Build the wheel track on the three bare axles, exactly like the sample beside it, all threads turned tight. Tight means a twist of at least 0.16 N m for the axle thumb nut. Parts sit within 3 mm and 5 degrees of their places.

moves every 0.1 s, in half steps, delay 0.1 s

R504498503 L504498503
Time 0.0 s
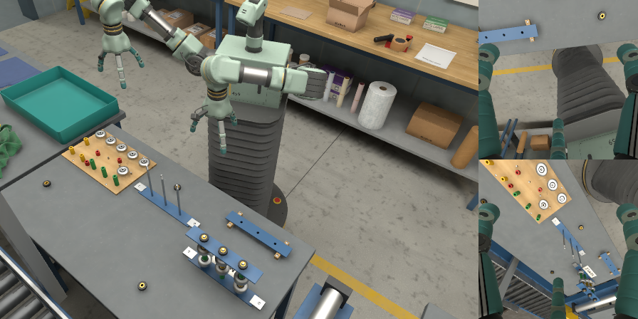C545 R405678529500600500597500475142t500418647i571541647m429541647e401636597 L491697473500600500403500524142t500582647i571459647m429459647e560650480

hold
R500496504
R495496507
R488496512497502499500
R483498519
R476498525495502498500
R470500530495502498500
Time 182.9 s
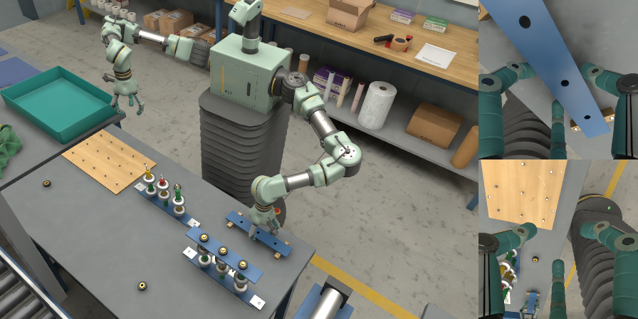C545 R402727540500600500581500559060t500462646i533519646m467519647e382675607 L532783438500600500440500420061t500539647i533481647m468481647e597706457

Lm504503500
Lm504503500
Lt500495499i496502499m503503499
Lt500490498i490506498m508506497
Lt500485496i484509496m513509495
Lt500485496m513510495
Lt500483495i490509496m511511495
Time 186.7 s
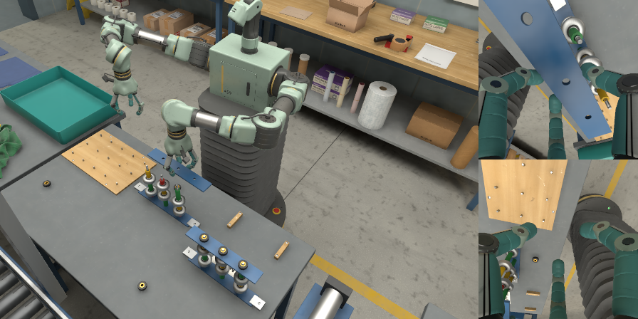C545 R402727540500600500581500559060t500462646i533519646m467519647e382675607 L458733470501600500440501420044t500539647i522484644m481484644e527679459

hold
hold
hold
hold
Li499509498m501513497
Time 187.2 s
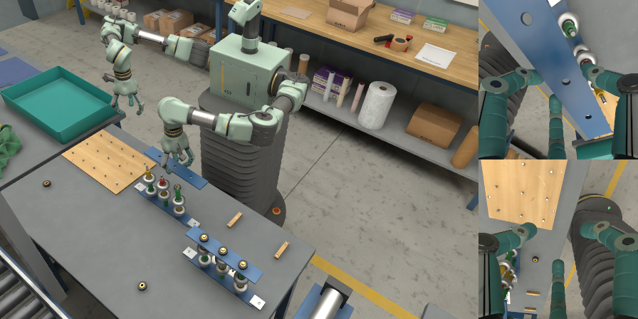C545 R402727540500600500581500559060t500462646i533519646m467519647e382675607 L456732471500600500440500420044t500539647i522484644m480484644e526678459

L492500502498500501500
L477506502
L459514502496498502500i495506497m507508496
L445522502496498500500
L445530502494498501500
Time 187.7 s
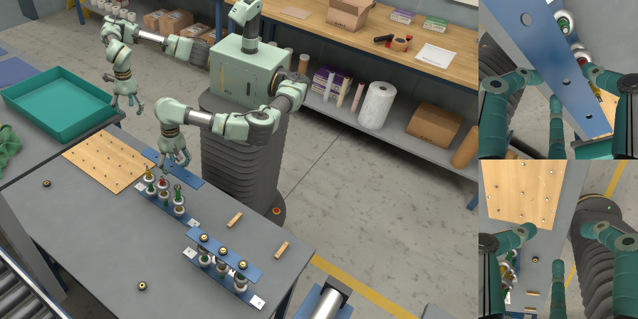C545 R402727540500600500581500559060t500462646i533519646m467519647e382675607 L452734471500600499440499420044t500539647i521484644m480485644e522679461

L456536501
L476532501
hold
L502504499
hold
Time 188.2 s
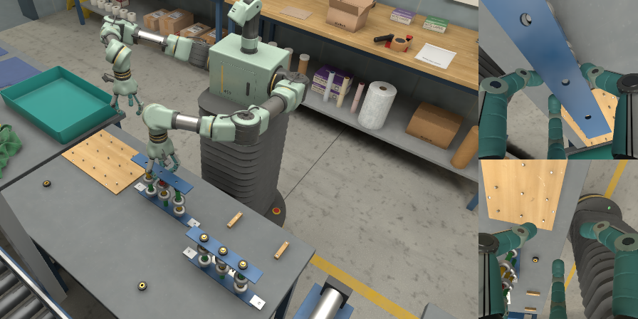C545 R402727540500600500581500559060t500462646i533519646m467519647e382675607 L443741471500600497441497420044t500538647i520483644m481483644e514683465

hold
hold
L503502501503500501500
L503510501504500500500t500484496i496508498m505511497
L504514500
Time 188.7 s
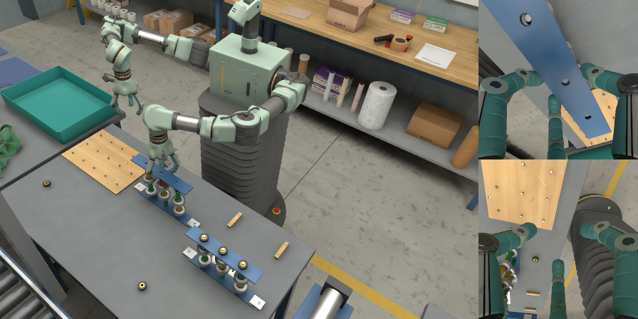C545 R402727540500600500581500559060t500462646i533519646m467519647e382675607 L443742470500600498441498420044t500538647i520483644m481483644e514684465

L503514501
L503508501
hold
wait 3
L505496502
hold
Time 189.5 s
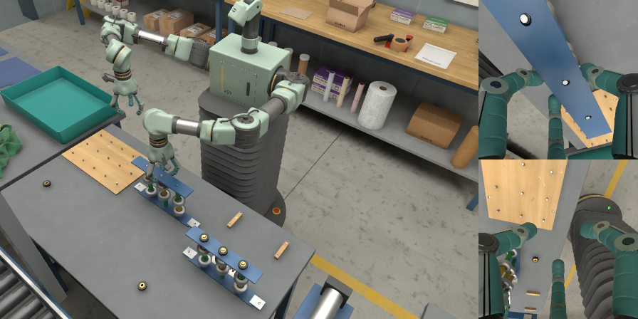C545 R402727540500600500581500559060t500462646i533519646m467519647e382675607 L443745470500600499441499420044t500538647i521483644m481483644e514686465

L505496502
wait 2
L504504500
L504512500
L504520500
L503520501t500488497i496506498m505507497
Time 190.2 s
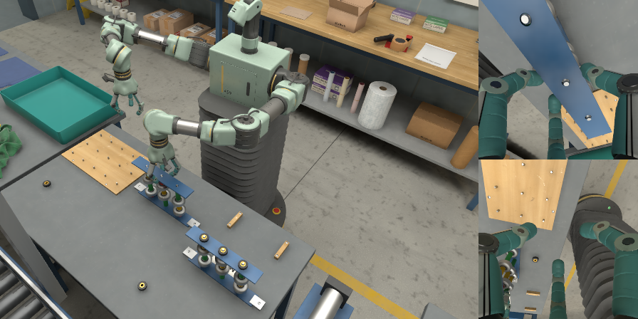C545 R402727540500600500581500559060t500462646i533519646m467519647e382675607 L443746470500600499441499420044t500538647i521483644m481483644e514687464

L503512501t500496499i499502499m501503499
Lt500501500i501500500m499500500
Lt500502500i502499500m498499500
Lt500503500i503499500m497499500
Lt500503500i504498500m496498500
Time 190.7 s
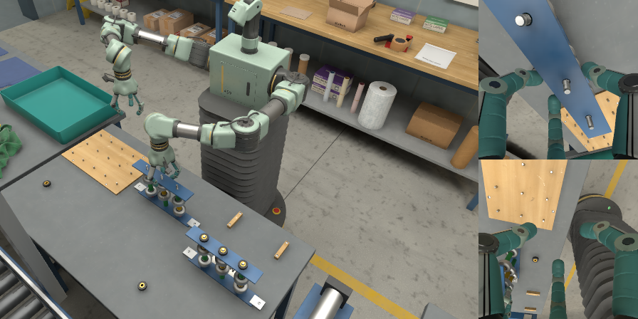C545 R402727540500600500581500559060t500462646i533519646m467519647e382675607 L443749470500600499441499420047t500541647i522482644m480482644e514689464

Lt500512500i516493502m482493502
Lt500509500i517494502m481494502
Lt500504500
Li508498501m492498501
hold
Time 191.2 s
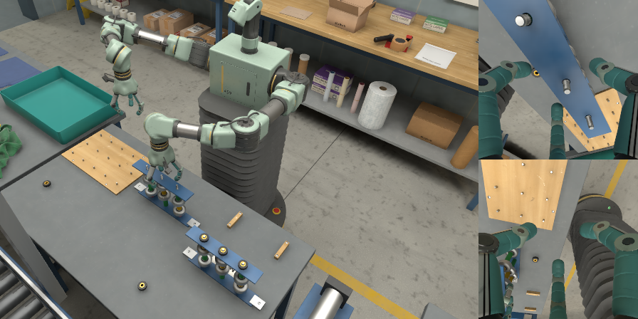C545 R402727540500600500581500559060t500462646i533519646m467519647e382675607 L443749470500600499441499420077t500550647i539476646m461476646e514688464

Lm498500500
Li501500500
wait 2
R516506488500488500500t500508500i496498500m504497500 L507480501t500492500i496503500m504503500
R530518474500474500500t500509500 L515464499t500489500
R549536454500450500500t500504500i496498500m504497500 L539448494t500495499i496503500m504503500
R563548441500432500500t500504500i496497500m505498500 L568446489t500495499i496503500m504502500
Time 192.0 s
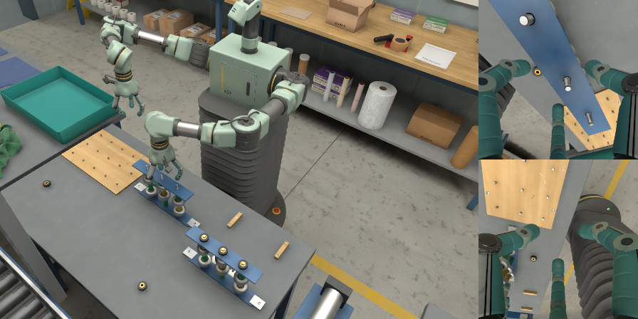C545 R405729537500600500575500566050t500469646i530517646m470517647e381675602 L444745470500600499441499420070t500541647i538478647m462478647e516685463

R573556430500416500500i496497500m505498500 L598450486i496503500m504502500
R577558425500406500500i496498500m504498500 L614454483t500499500i499501500m501501500
R576560423498396501500t500503499i496498499m504497499 L622462481t500496500i494503499m506503499
R575560426497392499500t500500501i499499500m501499500 L623464483t500499500i498501500m502501500e608490466
R575560426497388499500t500499500 L623466483t500496499i494503499m505503499e613490472
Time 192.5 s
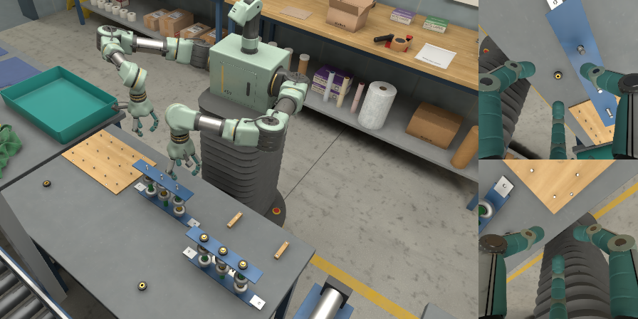C545 R419741523500600501524499597041t500472646i525515646m475514647e382676582 L464736467499600498441498420063t500538646i535480647m465480646e534680456

R575560426500388500500 L621468484t500501500i500499500m500500501
R577562425500388500500 L623470483i501499500
R576560423500390500500e547516386 L625474482
R575562426497394499500e553522393 L626478481502500499500m499500500
R574564427497398499500e559524396 L625484482
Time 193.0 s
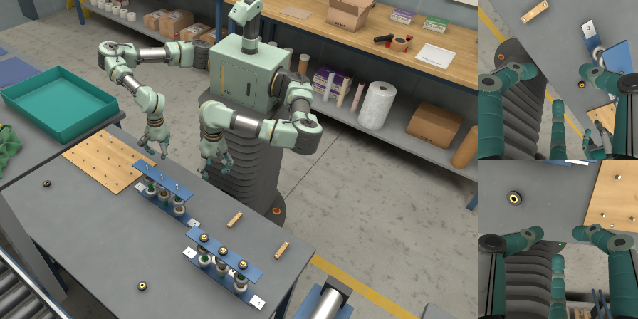C545 R435755506500600501442499581041t500471646i525514646m475514647e390680557 L491730463499600498441498420059t500537646i532481646m467481647e560677451

R568570434497406499500e556536409 L625490482
R559572443500416500500 L625492482
R541568460500436500500 L625494482501500497500
R523556478498458501500 L623494483
R508534494497478499500 L619494485
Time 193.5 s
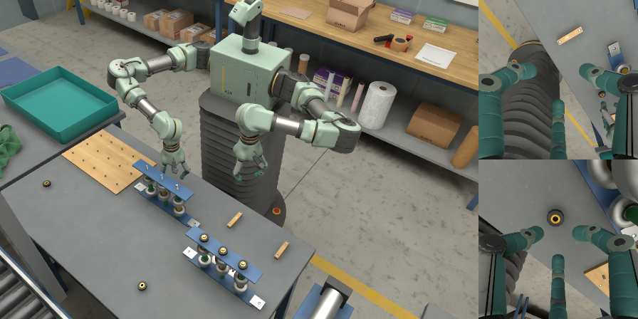C545 R450771491500600501403499525041t500471646i525514646m475514647e403686537 L519728458499600499441499420059t500537646i533481646m467481647e589677455

L611494486
L593494491
R499498503 L572496492
L540498496
hold
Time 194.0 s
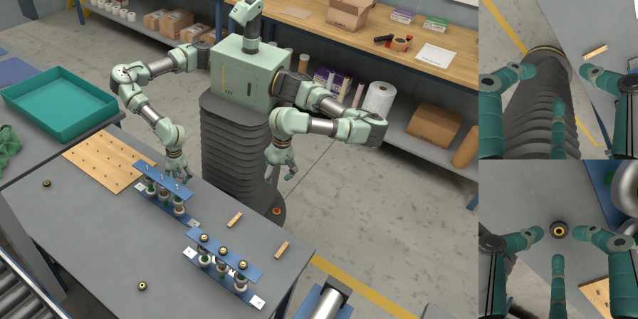C545 R451775490500600500401500515041t500471646i525514646m475514647e404689535 L544727455500600500440499420059t500537646i533481646m467481647e613680466

L501498502
hold
L499496503500500500500
hold
hold
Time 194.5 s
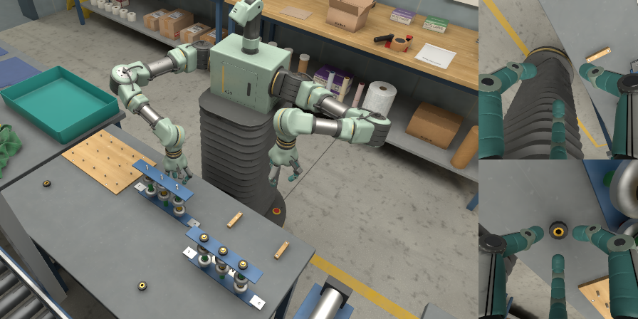C545 R451776490500600500401500515041t500471646i525514646m475514647e404689535 L544727455500600500440500420059t500537646i533481646m467481647e613680466

R499498503
R497498504
hold
hold
hold
R500516504
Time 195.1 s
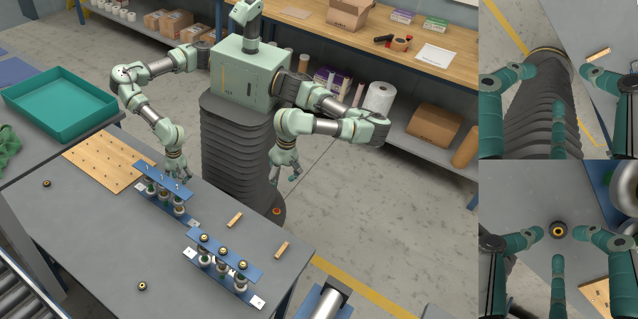C545 R450776490500600500401500515041t500471646i525514646m475514647e403689535 L544727454500600500440500420059t500537646i533481646m467481647e613680466

R500534504t500503500i497499500m504498500
R500550504t500504500i496498500
R499548503i496498500m504498500
R499532503t500504500i496498500m504498500
R501514502t500504500i496498500m504498500
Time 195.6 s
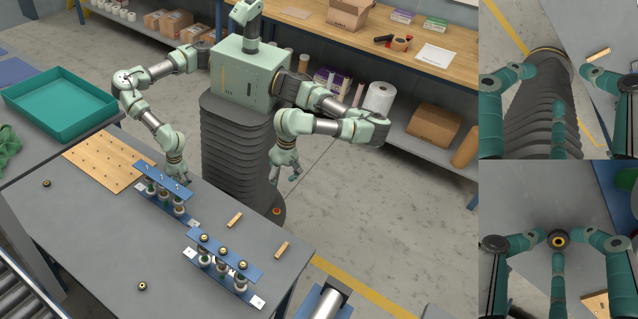C545 R450785490500600500401500515032t500475646i521512646m479512647e404696534 L544727454500600500440500420059t500537646i533481646m467481647e613680466

Rt500504500i496498500m504498500
Rt500504500i496498500m504497500
Rt500502500i500501500m500499500
Rt500502499i496498498m504497498
Rt500505498i492495496m508495496
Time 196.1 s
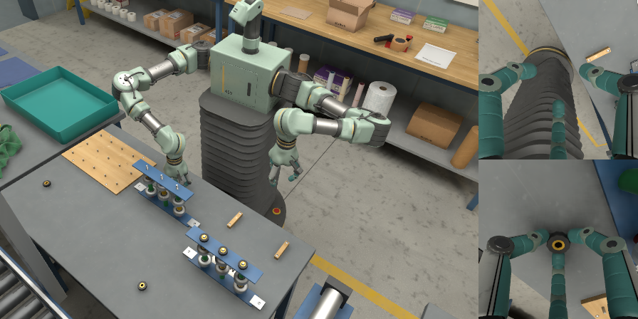C545 R450785490500600500401500515027t500479647i519511647m482511647e404696534 L545727455500600500440500420059t500537646i533481646m467481647e613680466

Rt500508496i488492494m512493494
Ri490493495m511494495
R499488503
R499472503
R499446503500488500500
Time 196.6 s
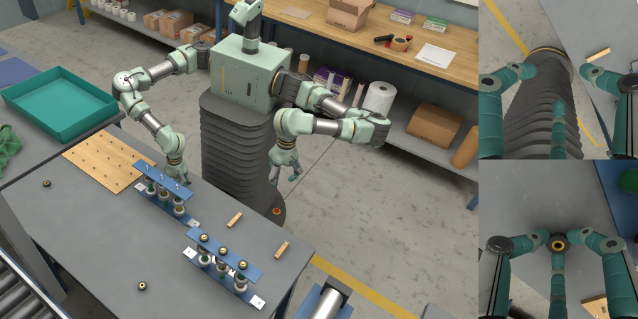C545 R450784490500600500401500515024t500479646i518510646m483510646e404696534 L544727454500600500440500420059t500537646i533481646m467481647e613680466

R500420504500470500500
R498396501500446500500
R499380498500430500500
R496374491500418500500
R491372482500410500500
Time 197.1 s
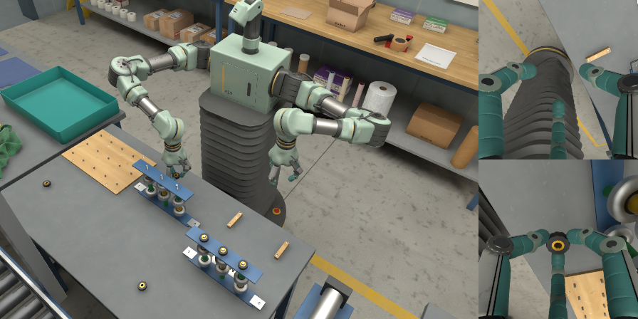C545 R450765490500600500402500482024t500479646i518510646m483510646e404682536 L544727455500600500440500420059t500537646i533481646m467481647e613680466

R484378468500408500500
R478384450500406500500
R472396433500410500500
R467410423500414500500
R467430423500428500500
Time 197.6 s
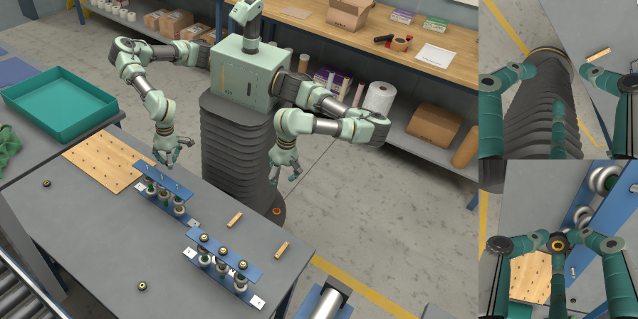C545 R446739480500600500436500423024t500479646i518510646m483510646e408664538 L544727455500600500440500420059t500537646i533481646m467481647e613680466

R472448433500444500500
R481468456500466500500
R490482480500482500500
hold
R497498504
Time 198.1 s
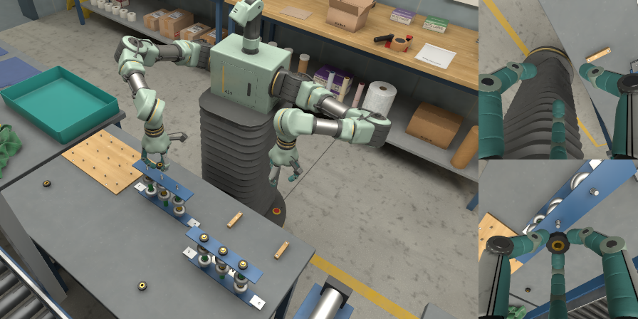C545 R442730468501600500465501407024t500479646i518510646m483510646e415660533 L545727454500600500440500420059t500537646i533481646m467481647e613680466

R497498504498500501500
hold
R499510503
R502528504m511496495
R500544504
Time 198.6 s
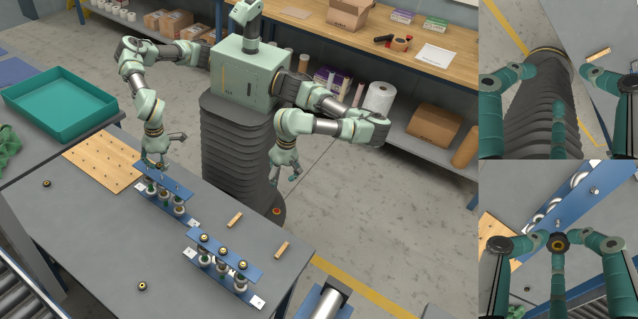C545 R441731468500600500465500406024t500479646i518510646m483510646e415660533 L544727454500600500440500420059t500537646i533481646m467481647e613680466

R500550504
R497544504
R499534503
R499526503
R500522504
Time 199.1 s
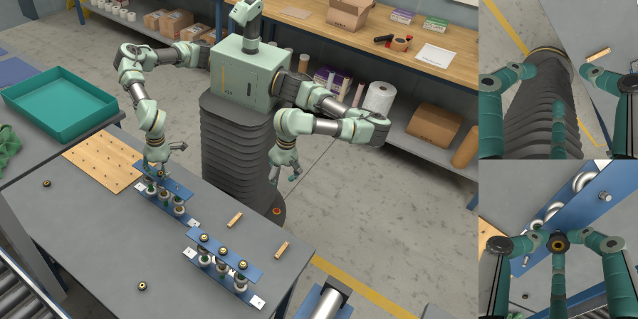C545 R441741468500600500465500406024t500479646i518510646m483510646e414666531 L544727454500600500440500420059t500537646i533481646m467481647e613680466

R500518504
hold
R499500503
Rm509494495
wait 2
R499500503500548500500t500509497i488494495m512494495
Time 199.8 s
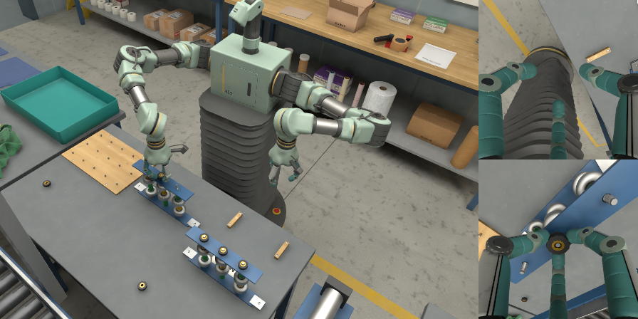C545 R441744468500600500465500406024t500479646i518510646m483510646e413668531 L545727455500600500440500420059t500537646i533481646m467481647e613680466

R500500504500596500500t500510496i487494494
R500500504500634500500m512493494
R500500504500640500500
R500498504500642500500
R500498504500640500500
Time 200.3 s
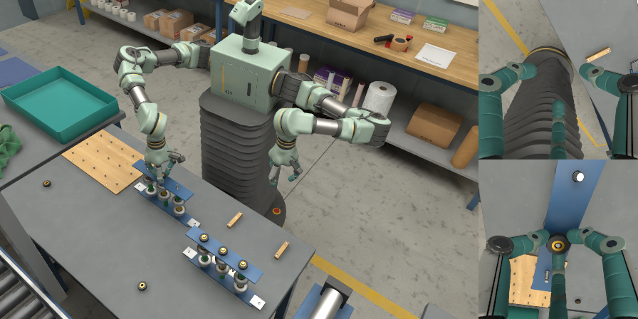C545 R442744468500600500415500448024t500479646i518510646m483510646e413669531 L544727455500600500440500420059t500537646i533481646m467481647e613680466

R502498504500642500500
R502498504500640500500
R501498502500640500500
R501498502500640500500
R501498502500640500500
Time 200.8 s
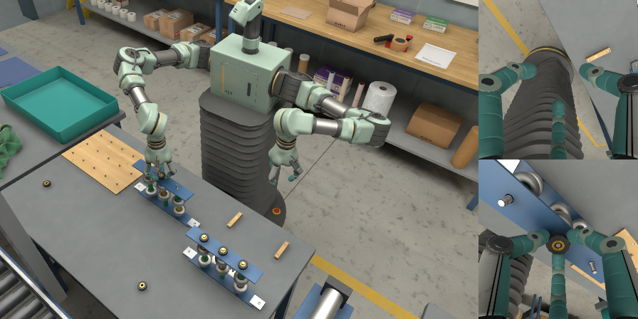C545 R442744468500600500420500560024t500480646i518510646m483510646e413670531 L544727455500600500440500420059t500537646i533481646m467481647e613680466

R499498503498640501500
R499498503498640501500
R499498503500640500500
R499498503500640500500
R499498503500640500500
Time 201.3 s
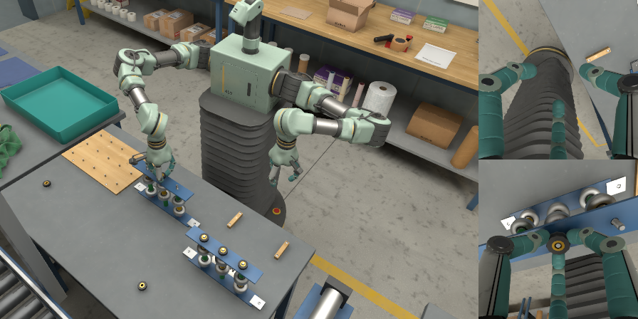C545 R442744468500600500503500600024t500480646i518510646m483510646e412671531 L545727455500600500440500420059t500537646i533481646m467481647e613680466

R499498503500640500500
R499498503500642500500
R500498504500642500500
R500498504498640501500
R500498504498640501500
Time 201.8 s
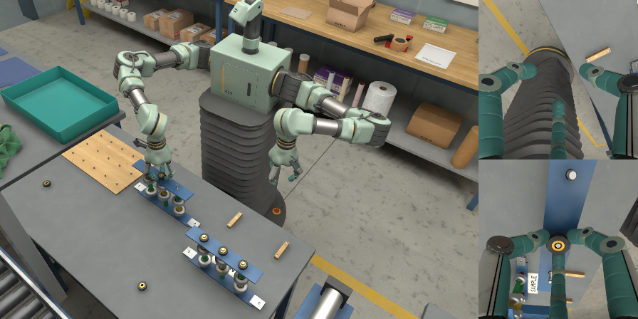C545 R442744468500600500590500544024t500480646i518510646m483510646e412673531 L544727454500600500440500420059t500537646i533481646m467481647e613680466

R500498504500640500500
R500498504500640500500
R500498504499640498500t500507497i491495496m509494496
R500498504500640500500t500502499i497498499m503498499
R500498504500632500500t500499500i501500500m499500500
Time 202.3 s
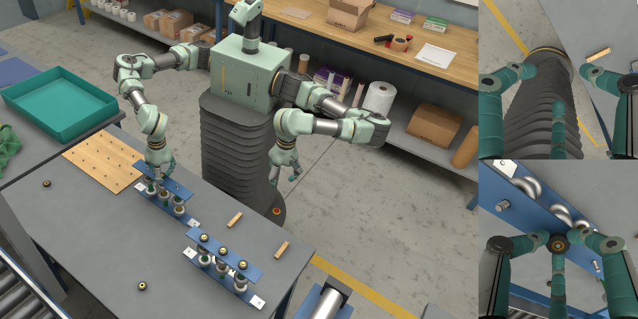C545 R442744468500600500575500434024t500479646i518510646m483510646e410677531 L544727454500600500440500420059t500537646i533481646m467481647e613680466

R500498504500592500500t500498500i502501500m499501500
R500498504500546500500t500497500i503501500m498501500
hold
R499498503500502500500t500499500m499500499
hold
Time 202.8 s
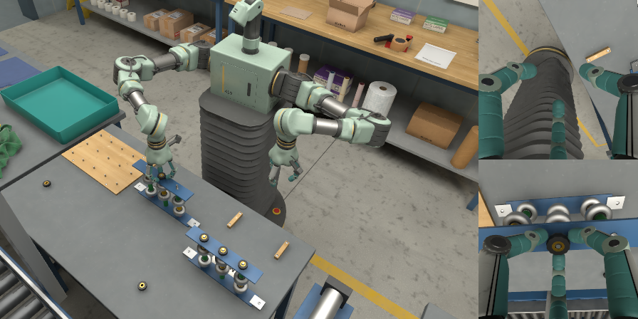C545 R442744468500600500532501405031t500476646i520511646m480512647e410678531 L545727454500600500440500420059t500537646i533481646m467481647e613680466

R499498503498492501500
R499498503498454501500
R499498503500410500500i500501500m498501500
R499496503500376500500t500499500i501501500
R502496504500366500500t500498501m498501501
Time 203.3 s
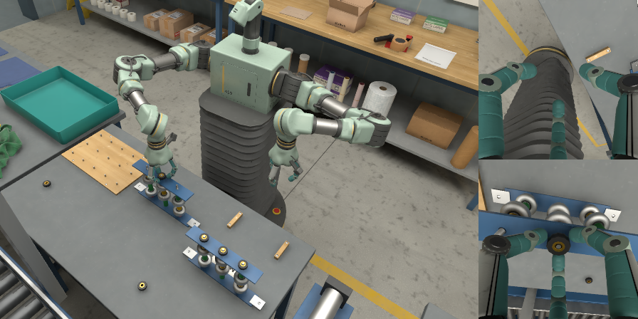C545 R442744468500600500569500428033t500476646i521512646m479513646e410677531 L544727455500600500440500420059t500537646i533481646m467481647e613680466

R500496504500364500500
R500498504500364500500
R499496503500364500500
R499498503500364500500
R501496502500364500500
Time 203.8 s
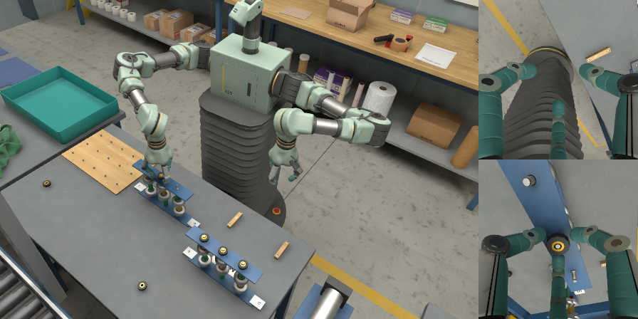C545 R442744468500600500599500513035t500474647i522513646m478513647e411674531 L544727454500600500440500420059t500537646i533481646m467481647e613680466

R500498504500364500500
R500496504500364500500
R500498504500364500500
R499498503500366500500
R499498503500366500500
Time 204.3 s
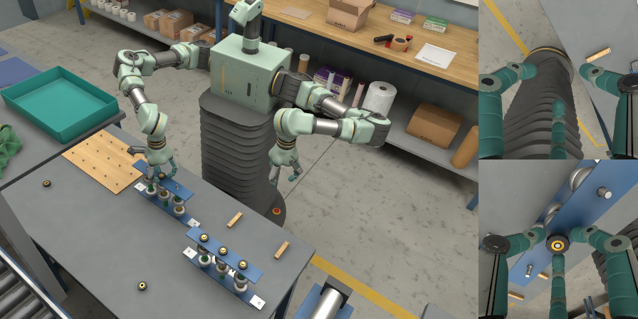C545 R442744468500600500538500592035t500474647i522513646m478513647e412672531 L544727455500600500440500420059t500537646i533481646m467481647e613680466

R499498503500364500500
R500498504500364500500
R500498504500364500500
R499496503500364500500
R501496502500364500500
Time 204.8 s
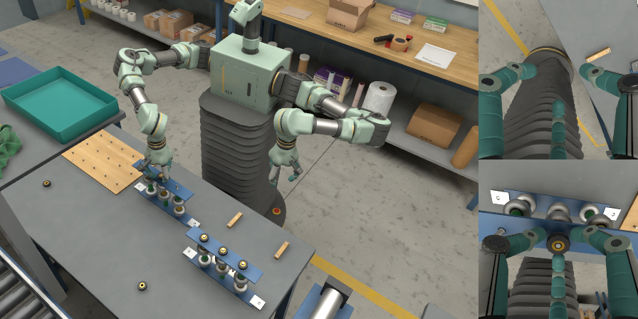C545 R442744468500600500440500580035t500474647i522513646m478513647e412670531 L544727454500600500440500420059t500537646i533481646m467481647e613680466

R499496503500364500500
R499498503500364500500
R499498503500364500500
R500498504500364500500
R500498504500366500500t500505500i497498500m504498500
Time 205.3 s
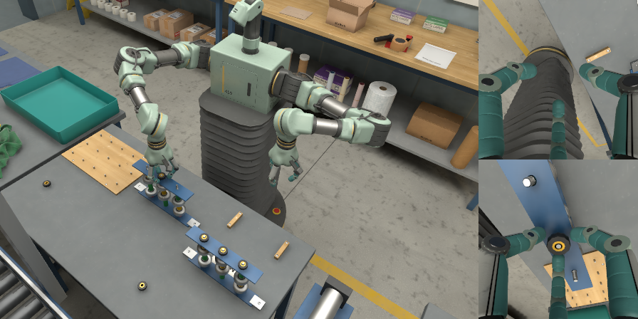C545 R442744468499600500403500477035t500474647i522513646m478513647e413669531 L544727454500600500440500420059t500537646i533481646m467481647e613680466

R500498504500364500500i496498500m504497500
R499498503500364500500t500506500m504497500
R499496503500364500500t500506500i496498500m505497500
R499496503500380500500t500501500i499500500m502499500
R499496503500460500500t500505498i495497498m507497497
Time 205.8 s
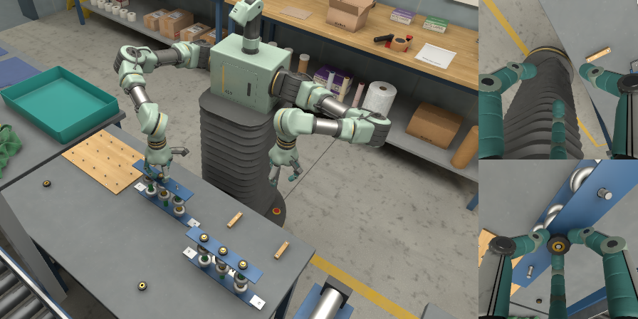C545 R442744468500600500460500408026t500480647i518511647m481510647e414668531 L544727455500600500440500420059t500537646i533481646m467481647e613680466

R499498503500552500500t500509496i490493495m512494494
R499498503499622498500t500511494i487491493m515493492
R501498502499642498500t500509496i489494495m511494494
R499496503500646500500t500508496i491496495m509494495
R501496502500646500500t500509496i489495495m510493495
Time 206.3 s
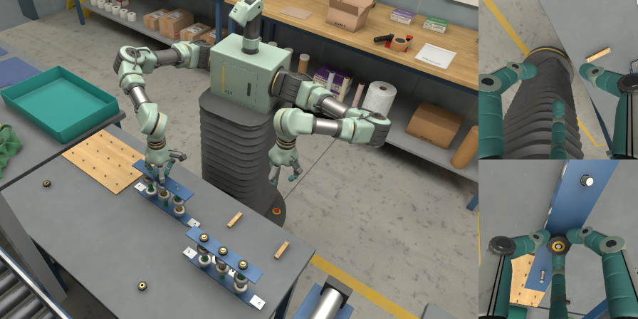C545 R442744468500600500421500439024t500480646i518509646m483511646e413669531 L544727454500600500440500420059t500537646i533481646m467481647e613680466

R501496502500646500500i488494494m511492494
R500496504498646501500t500510495i487494494m512492493
R500496504500646500500
R500496504500646500500
R500496504500646500500m512492494
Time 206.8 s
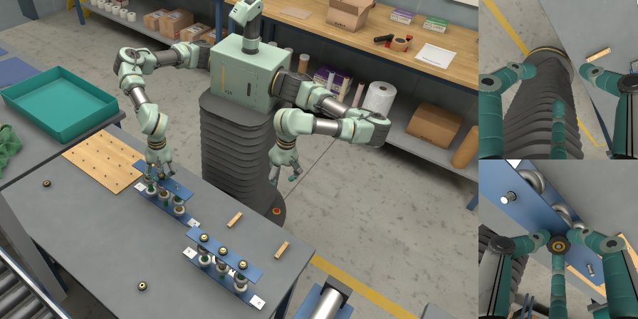C545 R442744468500600500411500545024t500481646i518510646m483510646e413670531 L544727454500600500440500420059t500537646i533481646m467481647e613680466

R500496504498646501500
R500496504498646501500
R500496504499646498500
R500496504499646498500
R500496504500648500500
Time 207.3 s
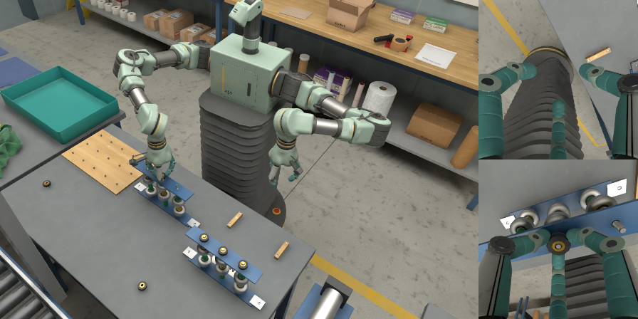C545 R442744468500600500501500600024t500480646i518510646m483510646e412671531 L544727454500600500440500420059t500537646i533481646m467481647e613680466

R500496504500646500500t500509496i488495495m510493495
R502496504500646500500t500511496i487495494m512492494
R500496504500646500500
R500496504500646500500
R502496504500646500500t500511495m512493494
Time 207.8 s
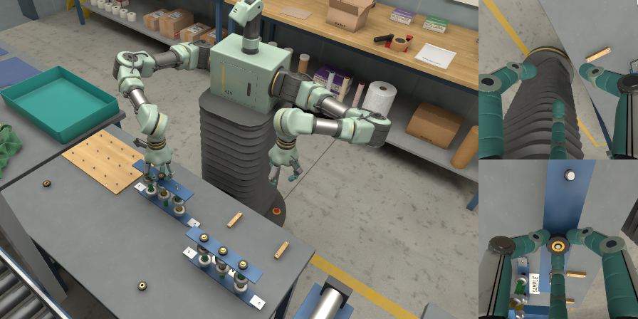C545 R442744468500600500591500542024t500480646i517510646m482510646e411673531 L544727454500600500440500420059t500537646i533481646m467481647e613680466

R502496504499646498500
R502496504499646498500
R502496504500646500500t500508497i491495496m509494496
R502496504500646500500t500503499i497498499m503498499
R502496504500638500500t500499500i501500500m499500500
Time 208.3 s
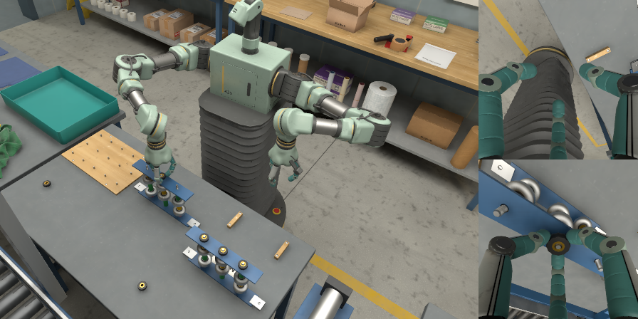C545 R442744468500600500577500437024t500480647i517510646m482510646e410676531 L544727455500600500440500420059t500537646i533481646m467481647e613680466

R500498504500596500500t500498500i502501500m498501500
R499498503500548500500t500497500i503502500m498502500
R499498503500514500500t500497500i503503500m498501500
Ri502502500m498501499
Rt500498499
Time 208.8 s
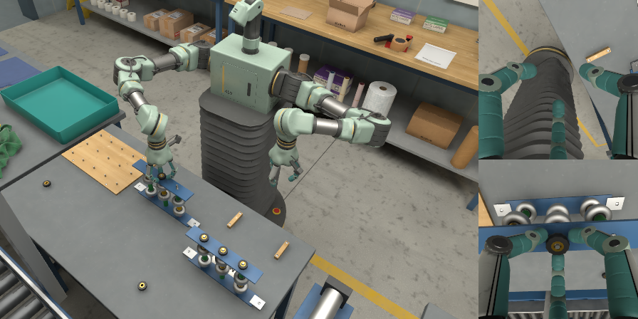C545 R442744468500600500533500406032t500476647i521512646m479512647e410678531 L545727455500600500440500420059t500537646i533481646m467481647e613680466

R497498504500492500500t500499500m499501500
R497498504500454500500t500499500i501501501
R497498504498408501500
R500496504498376501500
R500496504500366500500
